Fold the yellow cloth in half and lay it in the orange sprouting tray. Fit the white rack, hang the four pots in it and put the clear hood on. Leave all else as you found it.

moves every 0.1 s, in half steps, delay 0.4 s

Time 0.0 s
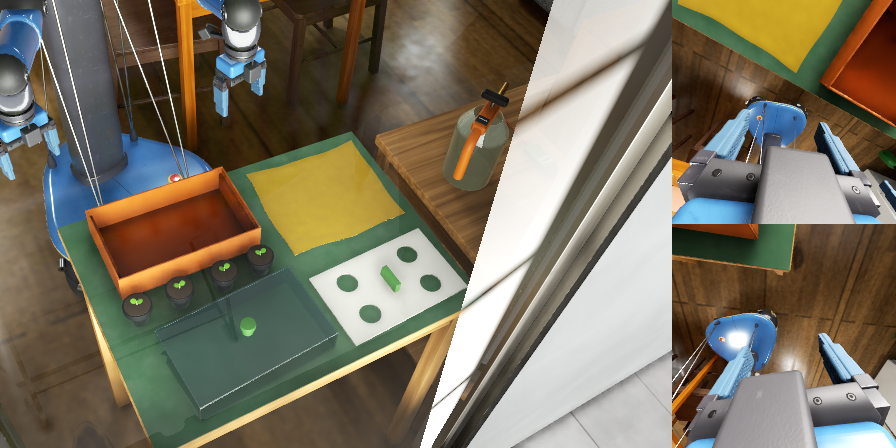C551 R379783500500600500432500426094e363742576 L482763539500600500433500426094e454728610

hold
B501500500
B504500500
B509500499
B513501499
B517501499
B521501498
R502500499 B525501498
B527501498
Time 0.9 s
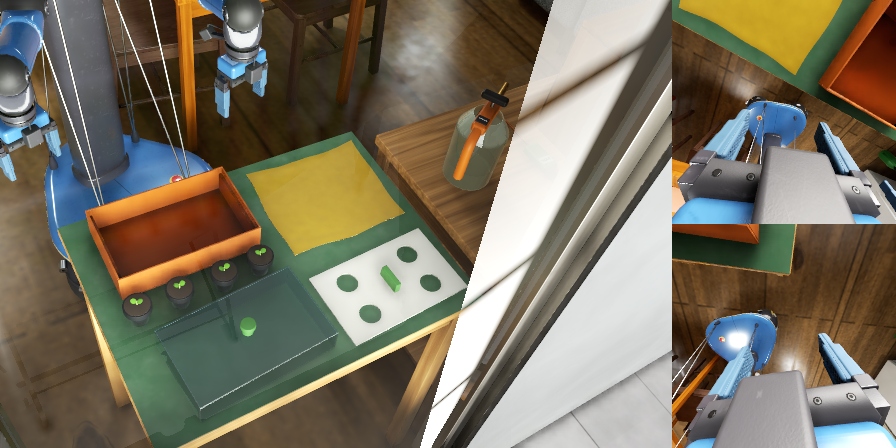C551 R381782498500600500432500426094e365742574 L484763537500600500432500426094e456728608

B530501498
B533501497
B535501497
B536501497
B537502497
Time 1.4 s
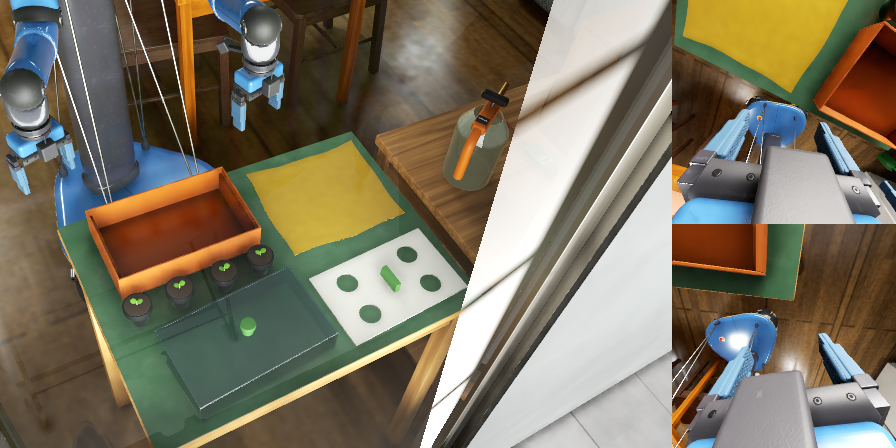C551 R391782489500600500432500427094e376742565 L495763527500600500432500427094e467728598

B538502497
B538502497
B537501497
B536501497
B535501497
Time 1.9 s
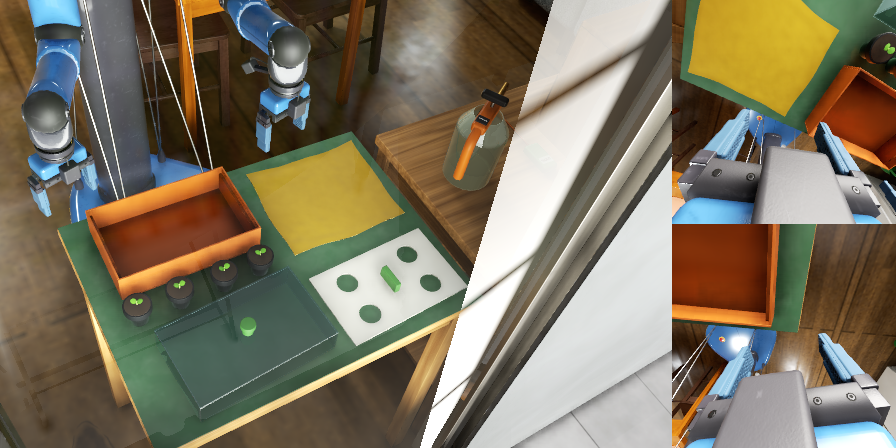C551 R405783476500600500431500428094e390742552 L509763512500600500431500428094e482728584

B533501498
B531501498
B528501498
B525501498
B521501498
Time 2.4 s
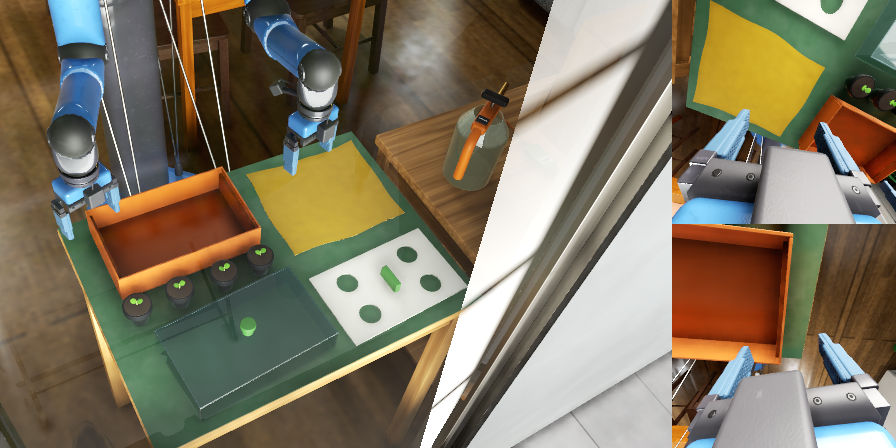C551 R417783464500600500430500428094e402742542 L522763499500600500430500428094e494728572

B517501498
B514501499
B510500500
B505500500
hold
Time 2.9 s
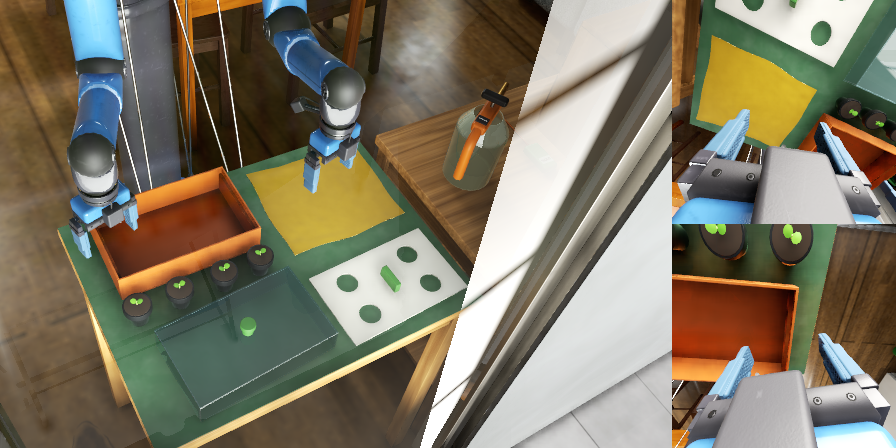C551 R427783454500600500430500429094e414742531 L532764488500600500430500429094e506728561

hold
hold
hold
hold
hold
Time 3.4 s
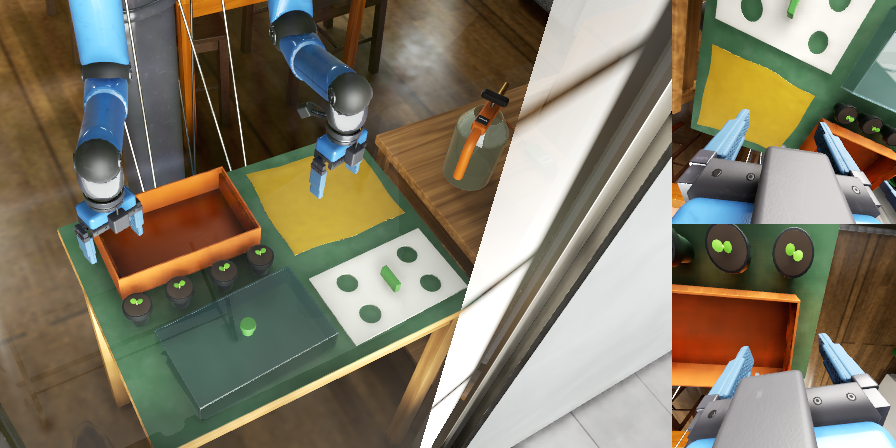C551 R429783452500600500430500429094e416742529 L534764487500600500430500429094e508728559

R520500507500502500460 L496508521495504498460
R539498516500504500460 L490514550490510496460
R559496527500504500460 L485522578490514496460
R575494534500506500460 L479526595494516496500
R586494536500506500460 L477530601499516498460
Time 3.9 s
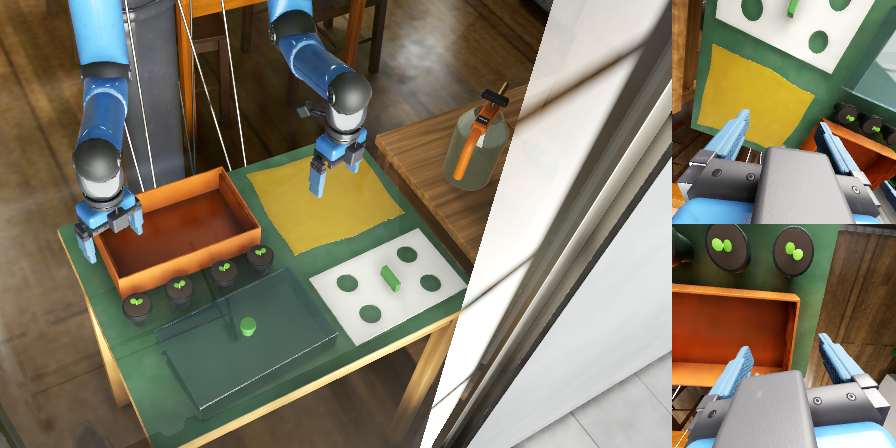C551 R431783452500600500429500429094e416742529 L533764488501600499429499430094e507730561

R594496534499506498500 L480530597502516499466
R599498535501508497500 L482528588502516499500
R600498537501508497500 L482524577504514500500
R600496538499508498500 L486520564504512500500
R603496540502508499500 L490516554504510500500
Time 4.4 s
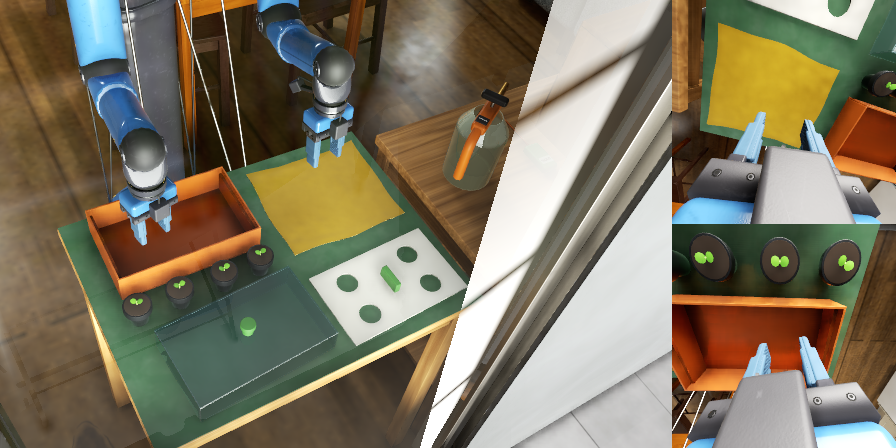C551 R449782460499600500426499433036e415742530 L529770511503600493420498440044e500738582

R603496540502508499500 L492512542505506502500
R602496538501508497500 L493510531505504502500
R602496538501508497500 L495506519503504501500
R602494538502508499500 L497504514
R603494540500508500500 L498502512502502499500
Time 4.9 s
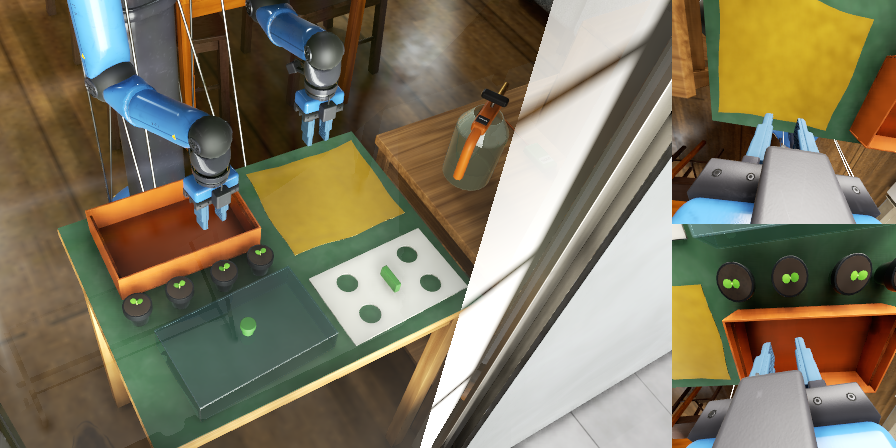C551 R479781472499600500421499439032e421741523 L525776530502600496413499450032e493742602

R601496540499508498500 L498502510503502501500
R603496540501508497500 L498502510
R602494538501508497500 L498504510501502502500
R602494538501508497500 L498504510
R600500538501508497500 L498508510502502499500
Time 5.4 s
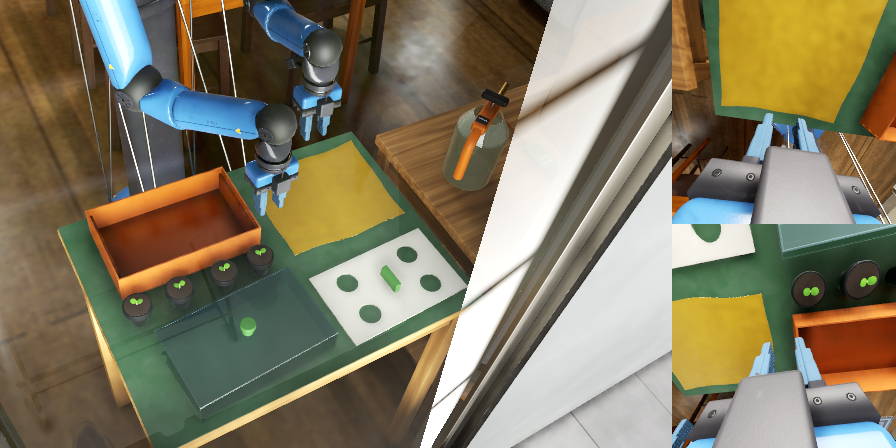C551 R507780483499600500416499445032e437738517 L524778534501600498412500452032e491742605

R593514535500508500500 L498522510503502501500
R582532531500506500500 L498538510
R561552522501504497500 L499556507
R538568513501504497500 L497572503
R518574506 L498576501
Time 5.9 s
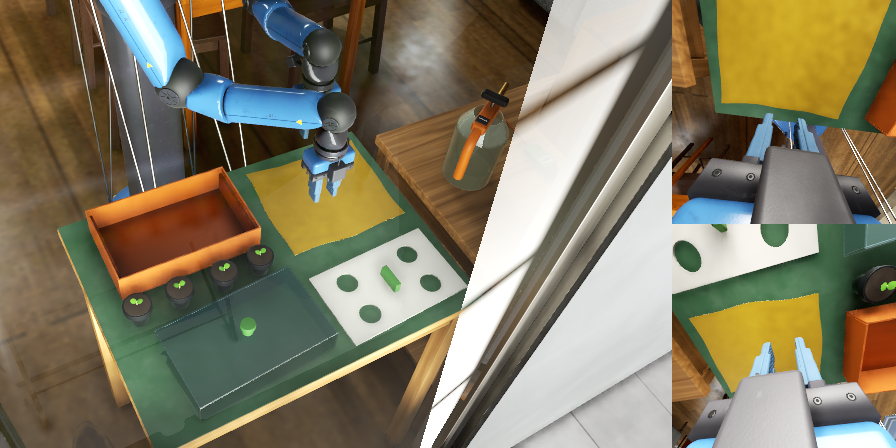C551 R532780492500600500413500451032e454732515 L523780537501600499411500454032e490742607

R506572500 L500570500
R501560497 L500558500
R501544497 L498544501
R500524500 L498522501
R500506500 L501506502
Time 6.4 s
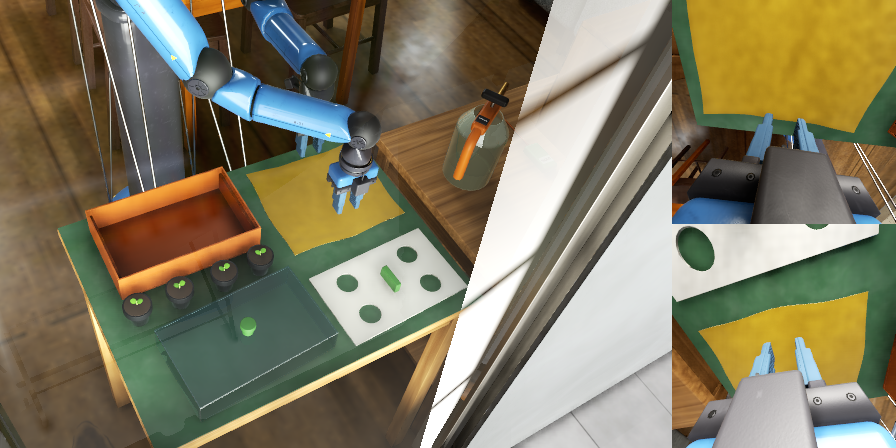C551 R544797497499600500411499454032e467725515 L523797538500600500411500454032e489741610

hold
hold
hold
L499498498502500499500
R503500497497500499500 L499498498499500498500
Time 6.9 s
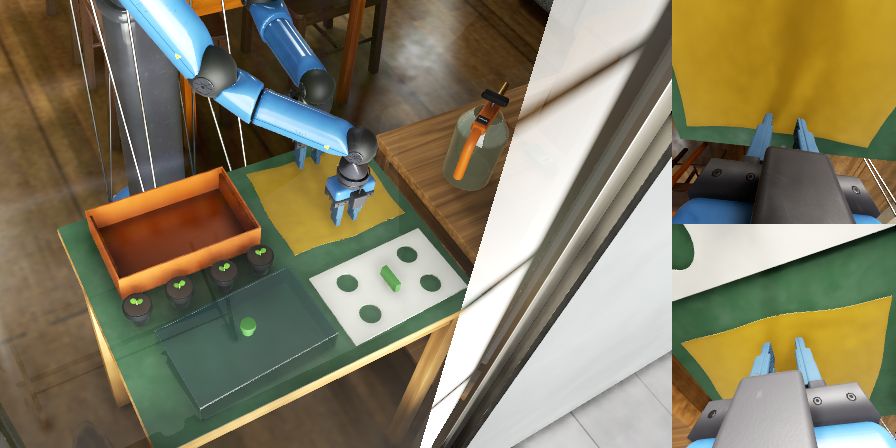C551 R544805497500600500411500454032e470723514 L523805538500600500411500454032e489741610

R505498491494498496500 L500498496494500496500
R509496485489496494500 L500498494491498493500
R512498482486496493500 L501498491486498493500
R512498482486498493500 L501496491486498493500
R510498483487498495500 L501496493489498494500
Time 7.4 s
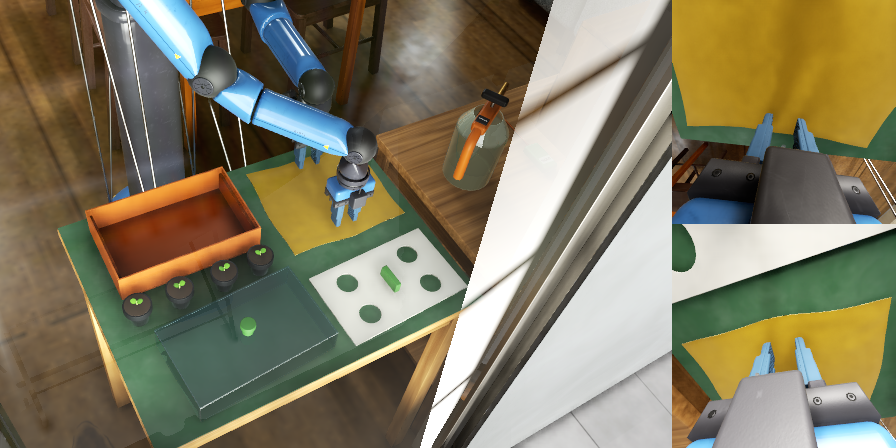C551 R545805496501600498411500454032e469723514 L523805537501600498411500454032e489741611

R508498488491498495500 L500498496491498495500
hold
hold
hold
R498506501 L500506500
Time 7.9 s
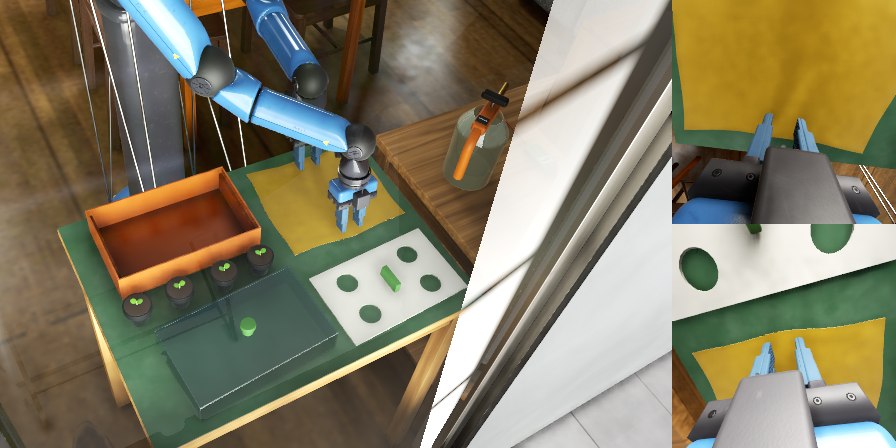C551 R548805491507599487413500452032e469724515 L523805535507599488412501452032e487741616

R499516503 L500518500501500502500
R501520502 L502524499
R501518502 L502522499
R500512500 L501520502
R500508500501500502500 L501516502
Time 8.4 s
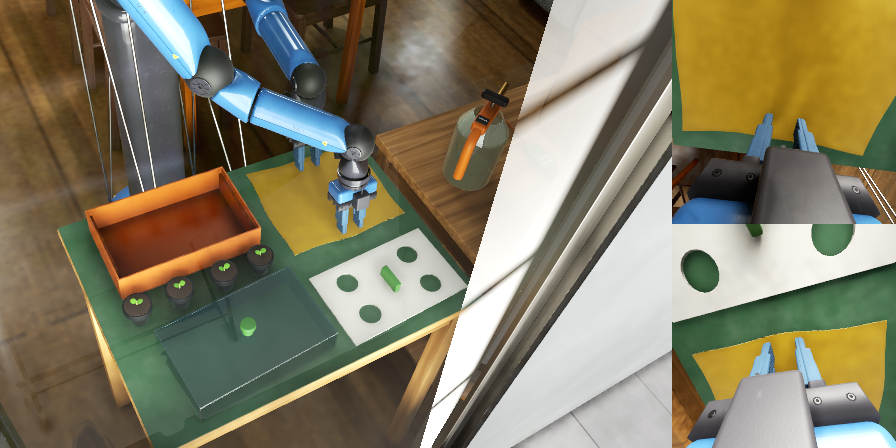C551 R547806491508599487413500451032e468724515 L523806535508599487412501452032e487741616

R500506500 L501512502
L501508502
hold
hold
R500506500500500500492 L501508502500500500492
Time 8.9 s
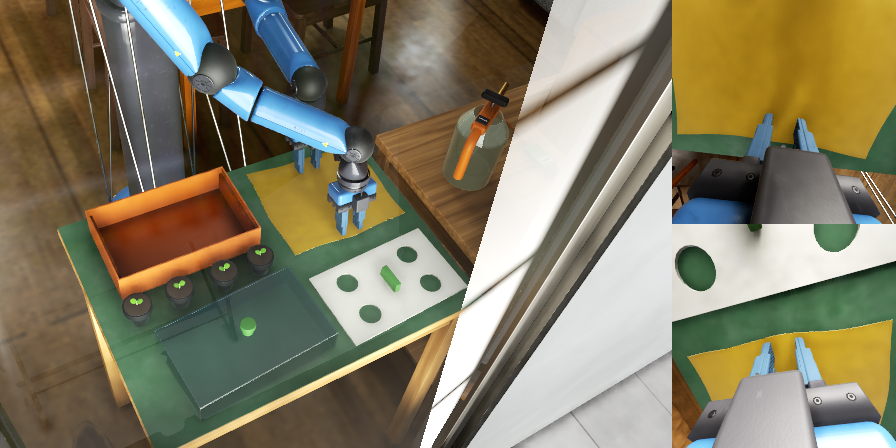C551 R548807491507599487413500452032e470723515 L523807535507599487412500452032e487741615

R500504500
L501508502500500500492
hold
R500506500500500500492 L501506502500500500492
hold
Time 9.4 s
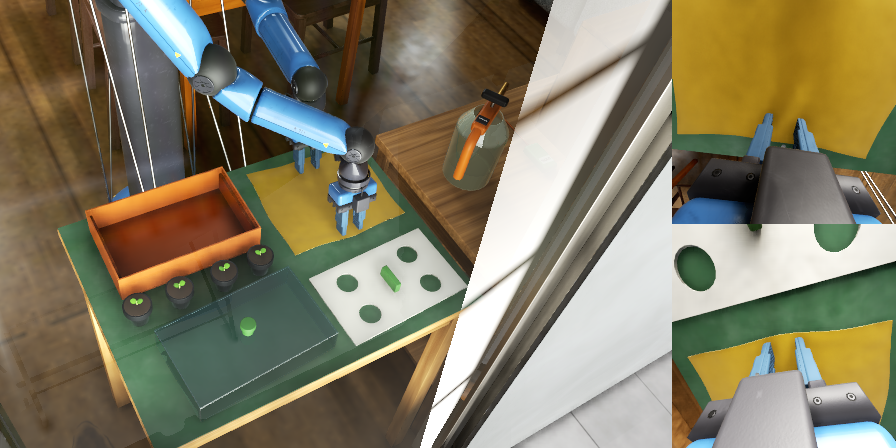C551 R548807491507599487413500451032e470723515 L523807535507599487412500452032e487741615

R497506499500500500493 L500508500500500500492
R497504499
R497504499501500502497
R500506500 L501506502500500500492
R500506500500500500497
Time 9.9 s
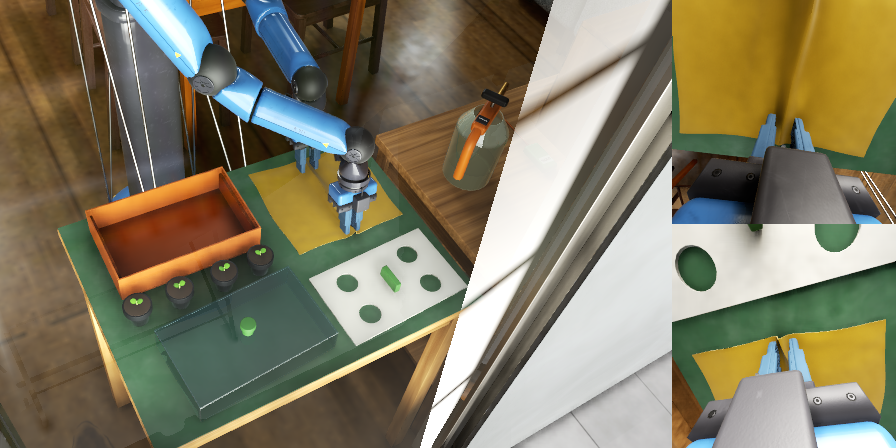C551 R548807491508599487413500451009e470723515 L523807535507599487412500452023e487741615

L501508502502500499497
hold
R500504500 L498508501501500502497
hold
R500506500
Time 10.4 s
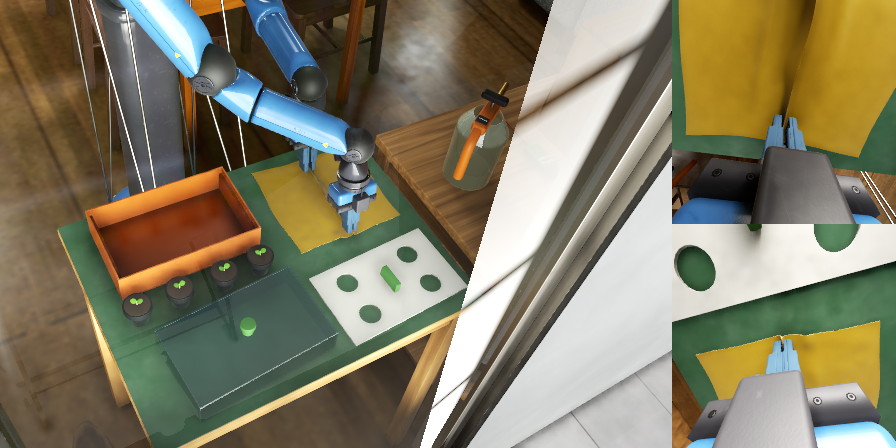C551 R548807491507599487413500451002e470723515 L523807535508599487412500452003e487741615

hold
hold
R497486497500504500500 L501486502500502500500
R492464497500508500500 L504464505500506500500
R490438496500510500500 L508438503501510497500
R485420495501514497500 L509422505501514497500
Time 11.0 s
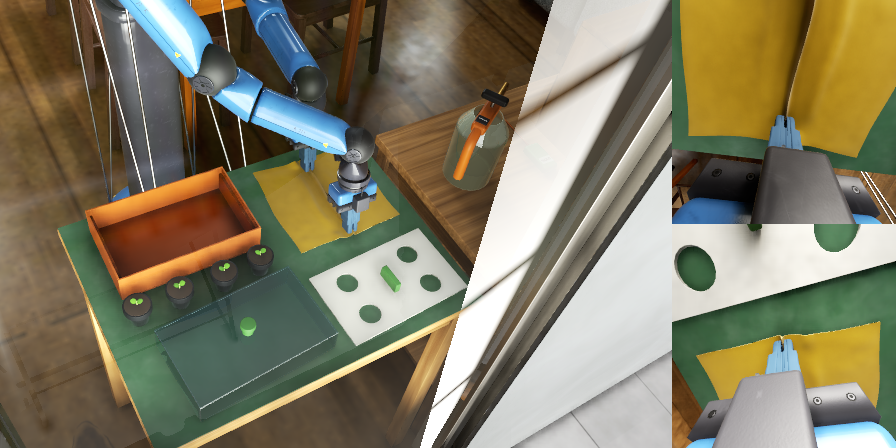C551 R548807491507599487413500451002e470723515 L523807535507599487412500452002e487741615

R480412493500518496500 L512414504500518494500
R475414491497522493500 L514414503498524490500
R470426491495528487500 L518426501496528486500
R468438491494530485500 L520440500494528485500
R468444490493530483500 L520446500493528483500
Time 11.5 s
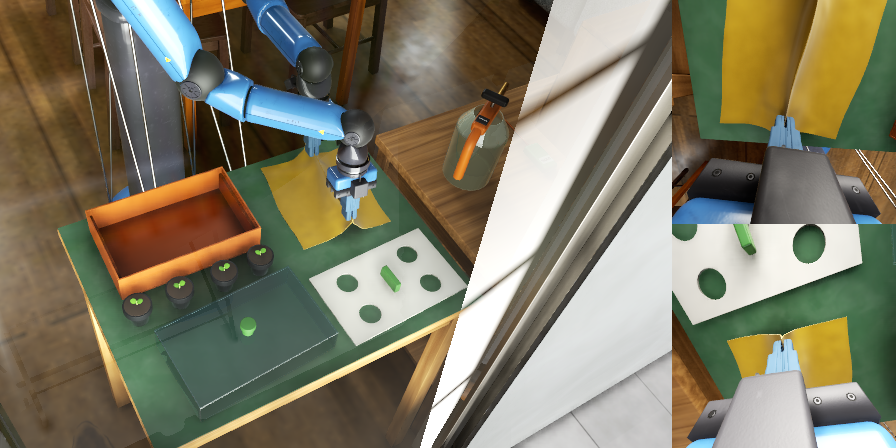C551 R544790490508599486408502462002e462729516 L526790536508599486408502462002e486741616

R466446490493530483500 L520446500494530481500
R463450489495530483500 L516448498496530480500
R461452490496530480500 L515452494498528479500
R459458489500530478500 L512458488500528478500
R455462486502530480500 L510462483502530480500
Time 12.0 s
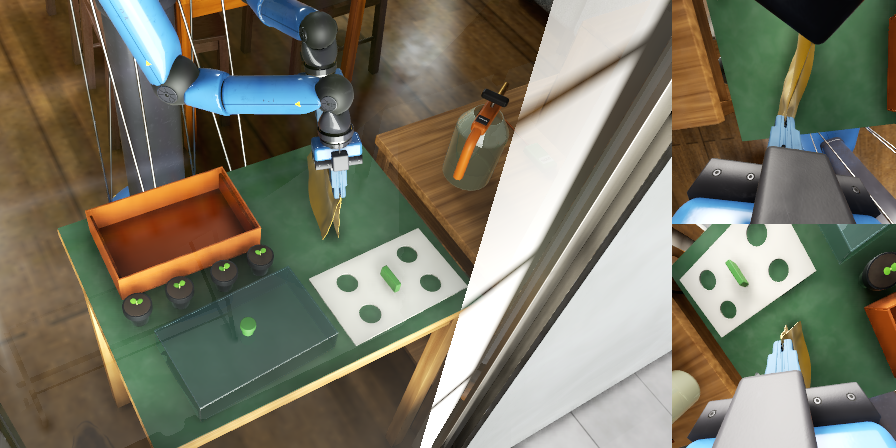C551 R536772488518596477402515487002e450735519 L531772537518596477402515488002e485740617

R451466486505530481500 L505466476504530479500
R448470485508530482500 L501470471505528481500
R442474481508528482500 L494472466507528480500
R433476474508528482500 L488476455509528481500
R422482463508528484500 L476482443510528483500
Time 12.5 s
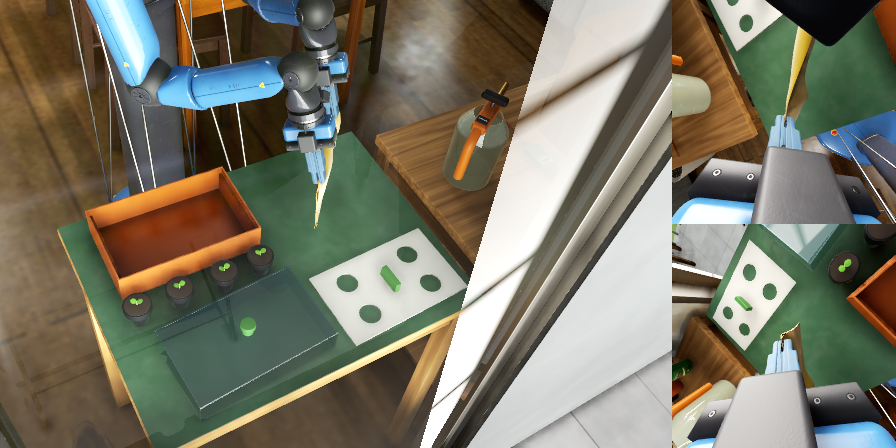C551 R524760485529591471407534515002e436739521 L534761533529591471407534515002e486741616

R414488454509528485500 L465486432509528485500
R411494448510528487500 L456492425508528488500
R414496449509526490500 L452496427509524490500
R428498456506520493500 L459498437508518492500
R448500468505512496500 L470500454505514496500
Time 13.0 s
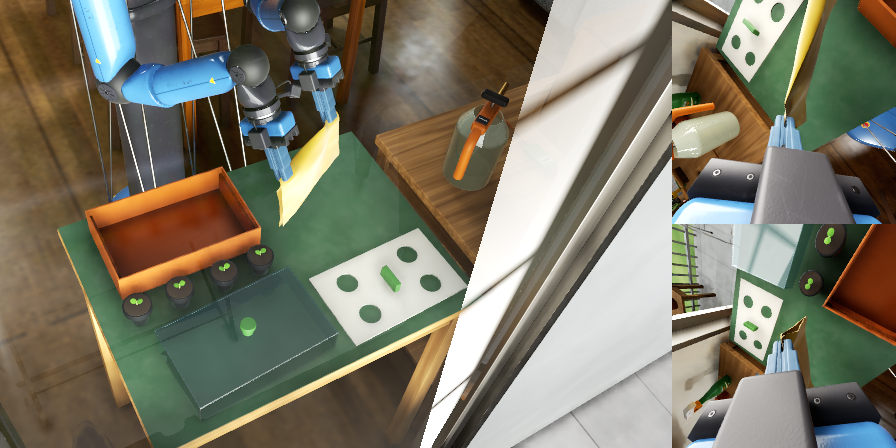C551 R506755477535589470420545540002e424741524 L530755521536588470420546539002e491741608

R473500483502506499500 L484500476502508499500
R493500494
hold
hold
hold
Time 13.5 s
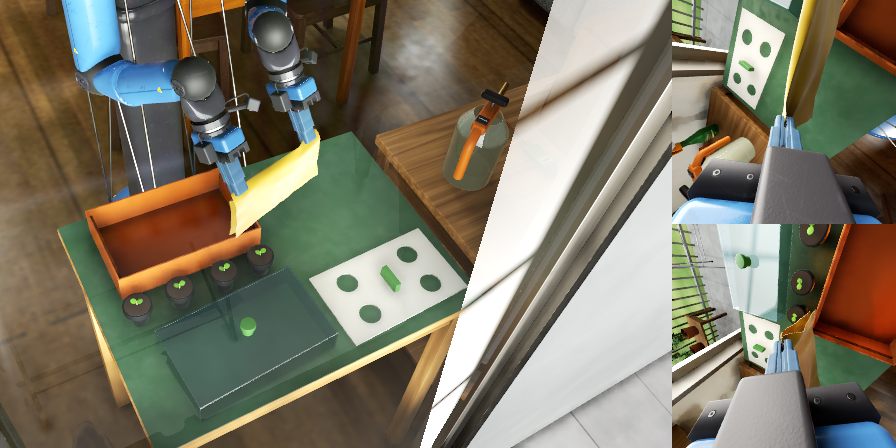C551 R487754466537588470433548556002e413741530 L519754504537588469433548556002e493741593

hold
hold
hold
hold
hold
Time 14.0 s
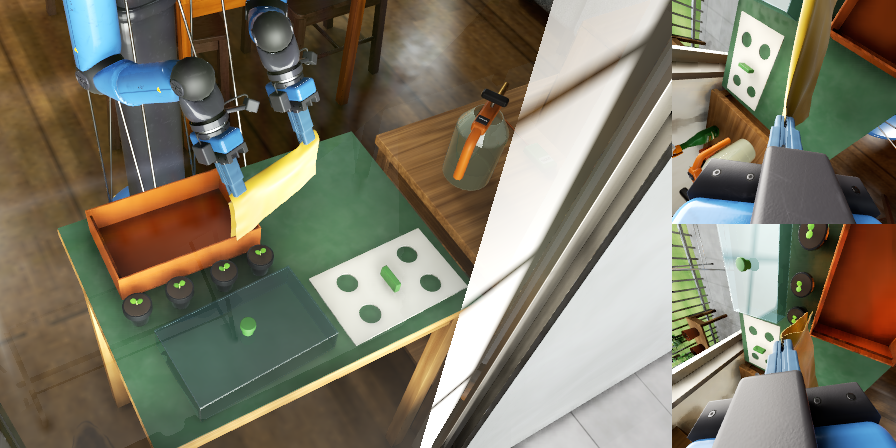C551 R487754466536588469433548556002e413741530 L519754504537588469433548556002e493741593

hold
hold
hold
hold
hold
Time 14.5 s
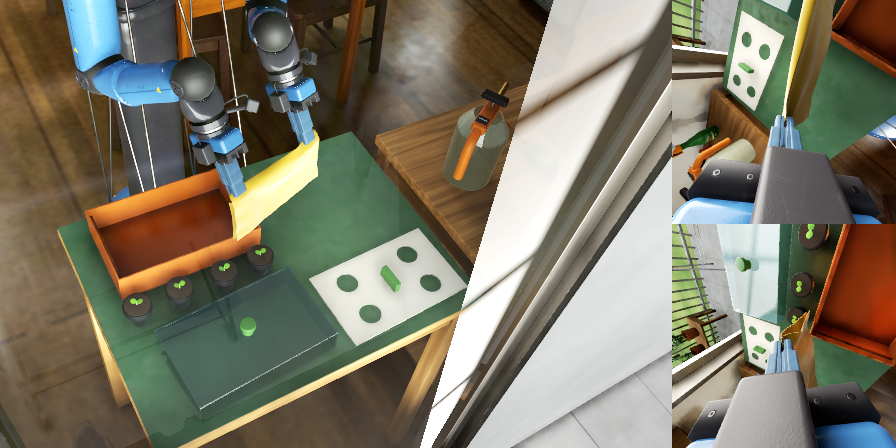C551 R487754466536588469433548556002e413741530 L519754504537588469433548556002e493741593

hold
hold
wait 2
B500499496
B499497484
L499500498502500499500 B498494467
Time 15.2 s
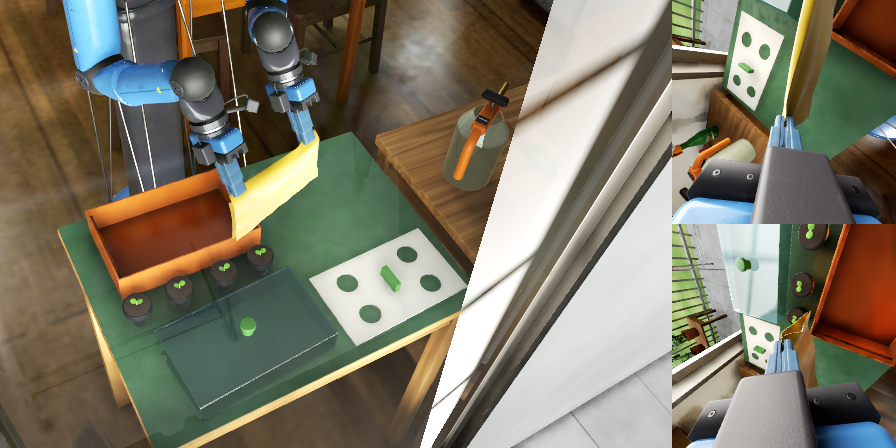C551 R487754466536588469433548556002e413741530 L519754504537588469433548556002e493741593

B497490452
L495498498 B496488442
B496487436
B496488436
B497489441
B497491452
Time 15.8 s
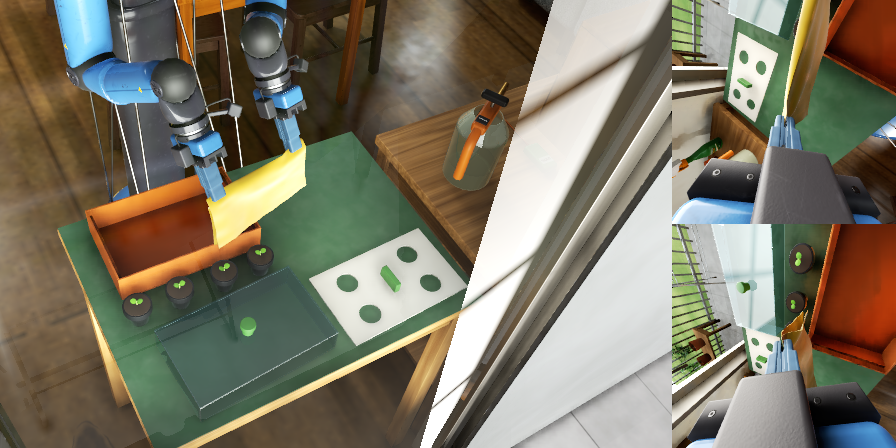C551 R474754461533588466438548562002e406741531 L510755496533588466438548562002e491741586

B498493466
B499497483
hold
hold
hold
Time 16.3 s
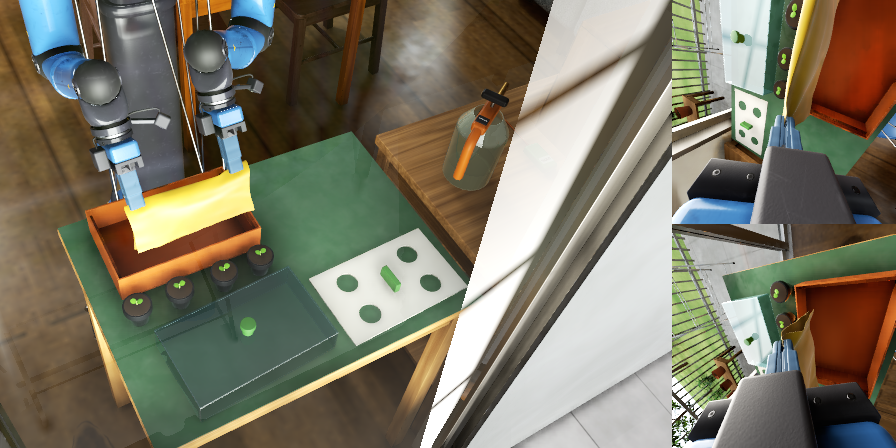C551 R438754453525588459455548575002e389741538 L481754479525588459455548575002e484741570

hold
hold
hold
hold
hold
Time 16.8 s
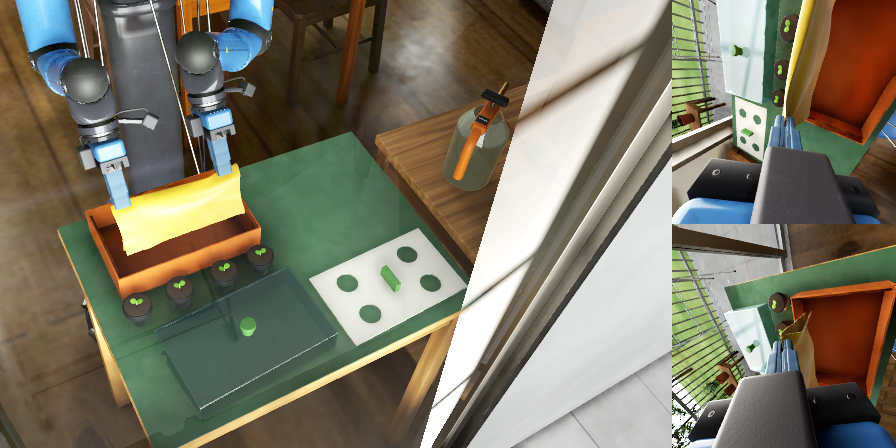C551 R436754453524588459456548576002e388741538 L480754478524588459456548576002e484741570

hold
hold
hold
hold
hold
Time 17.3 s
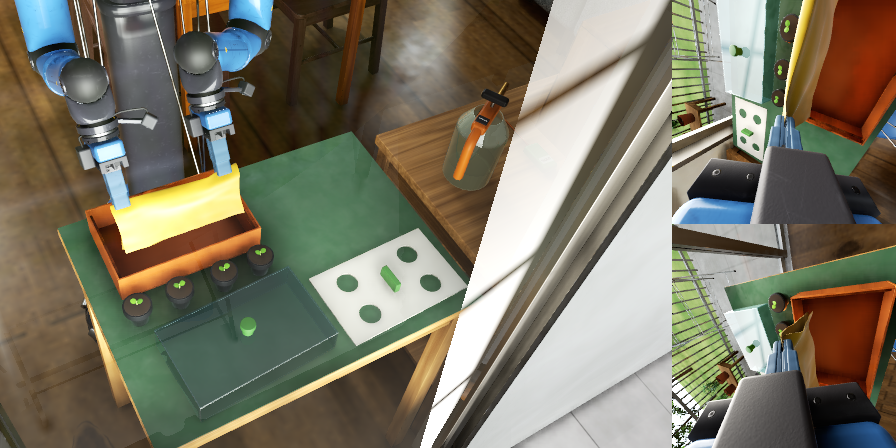C551 R436754453524588459456548576002e388741538 L479754478524588459456548576002e484741570

hold
hold
hold
hold
R502518495503500503500 L502518495503500503500
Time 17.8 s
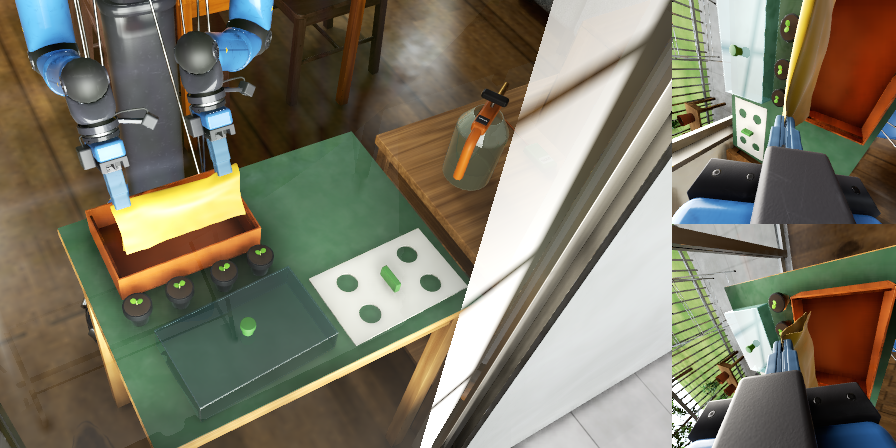C551 R436754453524588459456548576002e388741538 L479754478524588459456548576002e484741570

R506538489509500505500 L506538489509500505500
R509556485513500505500 L508556484514500507500
R508568488515502509500 L508568484515500509500
R501568502515502509500 L502568499515502509500
R492562516514500507500 L492562516512502508500
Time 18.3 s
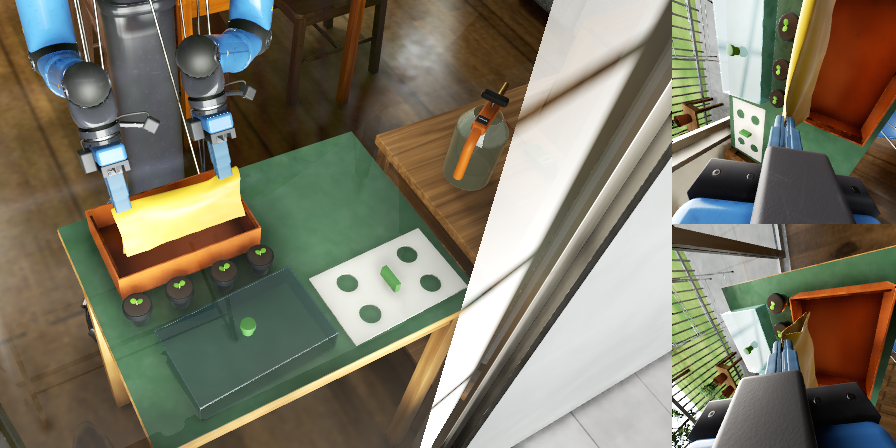C551 R436757452523589461455545577002e388742538 L480757477523589461455546577002e484741569

R482554529511500506500 L484554528509500507500
R479546537509500505500 L480546536509500505500
R479544537506500504500 L479544537509500505500
R480546534509500505500 L480546534509500505500
R481548534509500505500 L481546534509500505500
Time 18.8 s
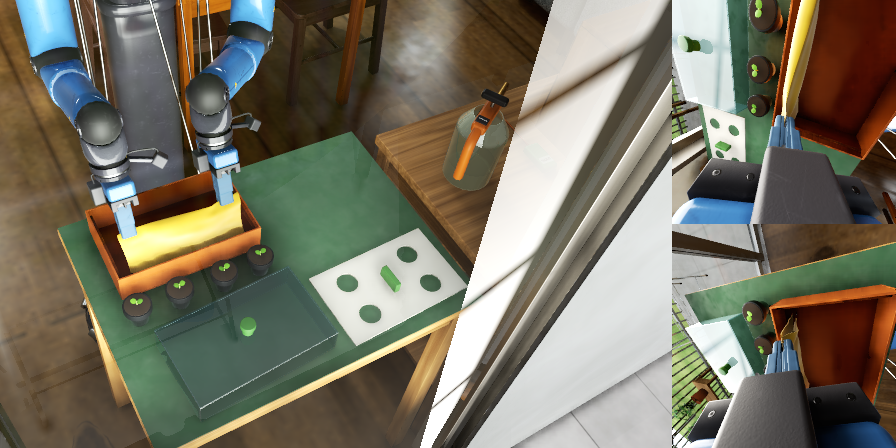C551 R436776453515595474453530583002e389742536 L479776478515595473453531582002e485741569

R484546530509500505500 L483544531509500505500
R483544531509500505500 L483546531509500505500
R483542531508500503500 L483544531507500506500
R481542532506500504500 L483540531506500504500
R482538529503500503500 L483538531505500502500
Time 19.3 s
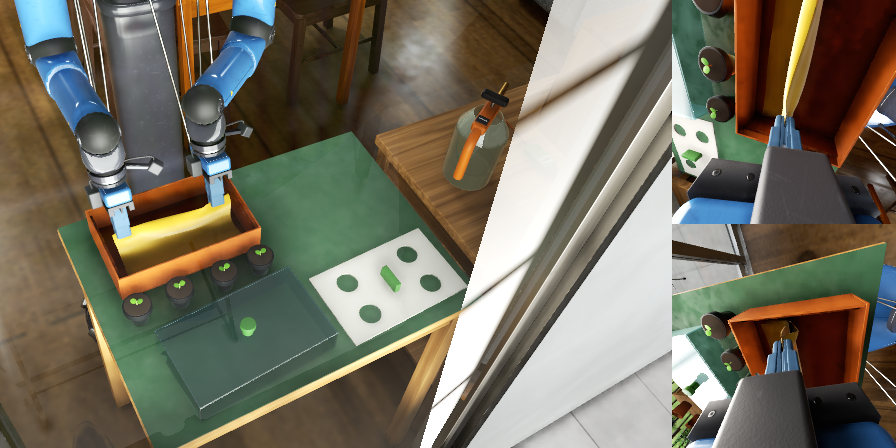C551 R431788462511597480451523584002e386741542 L474788487511597480451523584002e486741575

R484534528503500503500 L482534529503500503500
R484530528 L484530528
R486522523 L488524522
R492514516 L492514516
R495508509 L495506509
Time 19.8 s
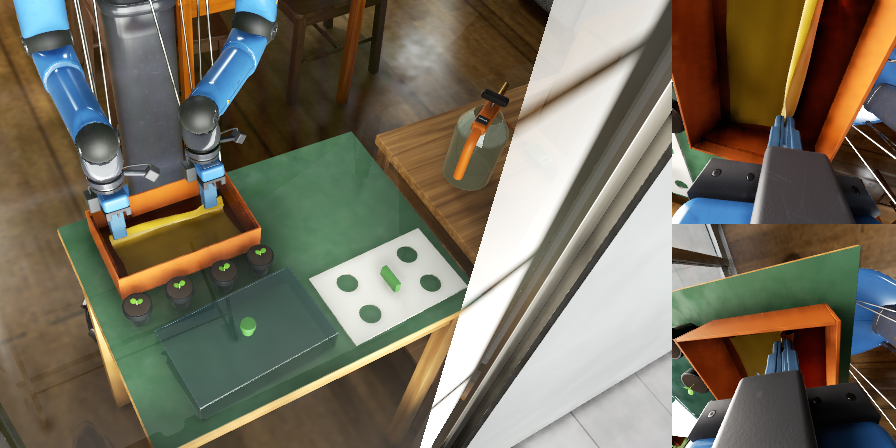C551 R425800471507599486451516586002e382740549 L469800496508599486451516586002e487742580

hold
R500500500502500499500
hold
hold
R500500500500500500520 L500500500502500499520
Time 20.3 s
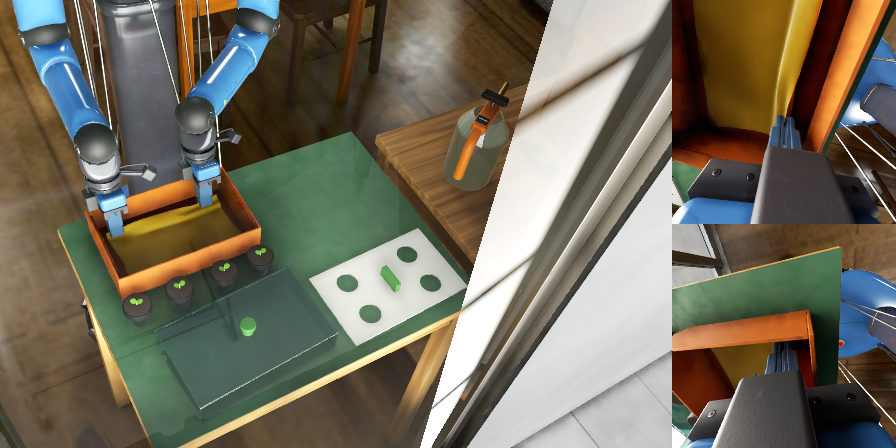C551 R423804475507599486451515586002e380739553 L467804500507599486450516585002e488742583

hold
hold
hold
hold
hold
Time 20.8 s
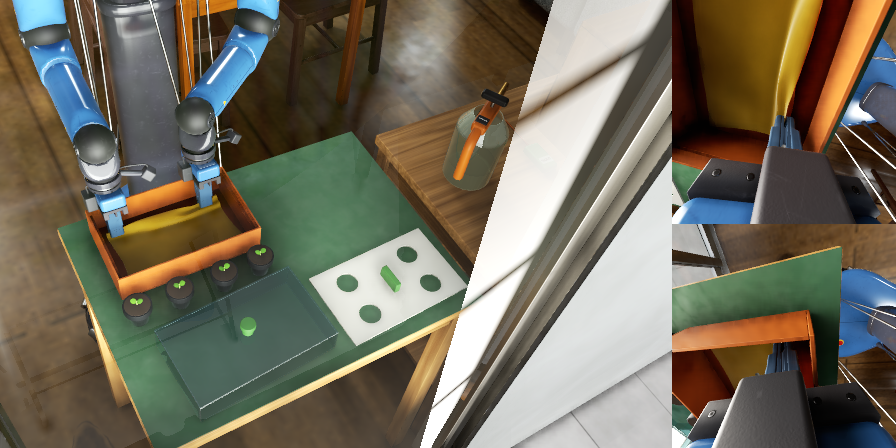C551 R423804475508599487451515586002e380739552 L467804499508599487451515586005e488742582

R500494500 L501496502
R500476500 L501478502
R500454500500498500500 L504454498498498501500
R502430495498494501500 L515430494498494501500
R502416488499488503500 L528420489498488501500
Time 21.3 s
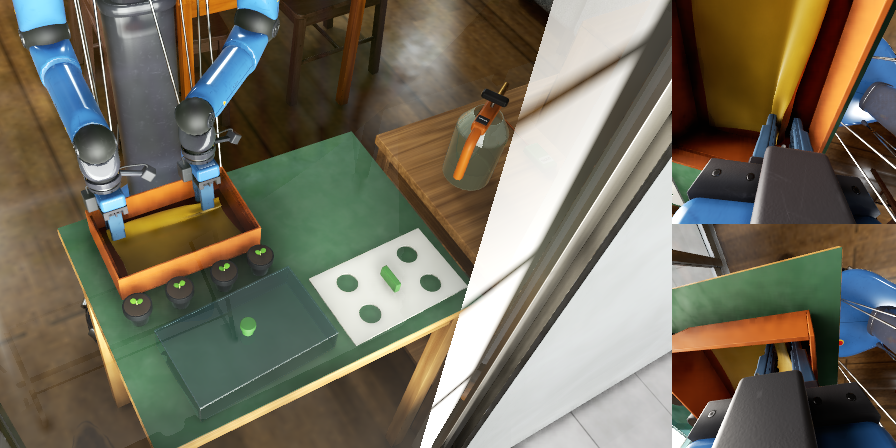C551 R423804475508599487451515586022e380739552 L467804500508599487451515586022e488742583

R504426479500480504500 L547428478496478502500
R506446472500472504500 L566446471496470502500
R506468467500468504500 L575470467494468502500
R505486465498466505500 L577486466494466502500
R506494467498466505500 L578494468494466502500
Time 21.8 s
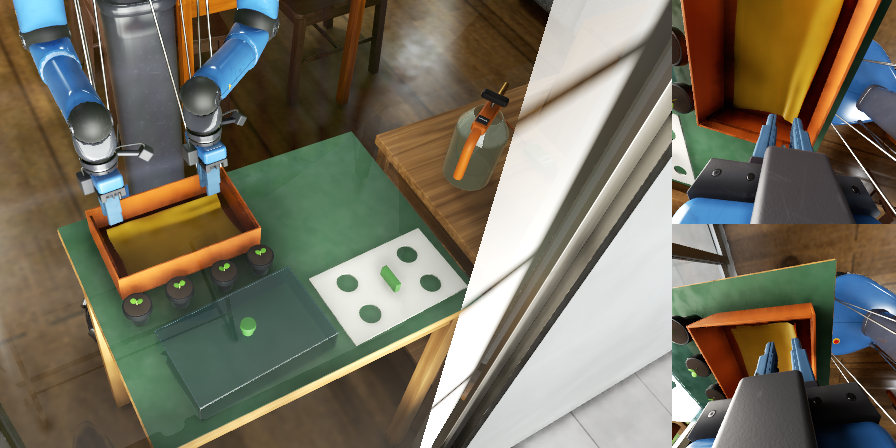C551 R424787473508599487445515582022e381740551 L471788498508599486445516582022e488742583

R507494469498468505500 L578496468493466503500
R506492467498468505500 L578496468492466501500
R506494467498468505500 L577494466492466501500
R506494467498466505500 L575496467493466503500
R506494467497466503500 L576496469493466503500
